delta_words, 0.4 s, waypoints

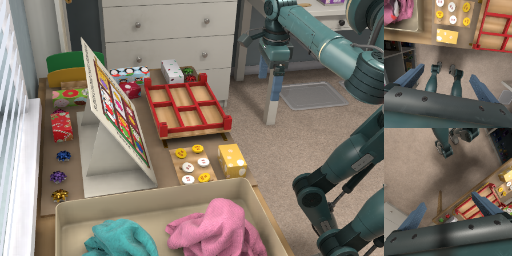R 302 505 1394, -4 100 -9, -22 -10 -97, 110. L 220 553 1021, 0 100 0, -12 0 99, 110. Base. Camera 817, 2 56 83, 100 -4 0

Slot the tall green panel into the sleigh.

R left 4 down 13 away 31 tipnear 10 cw 24 tipright 2 L right 0
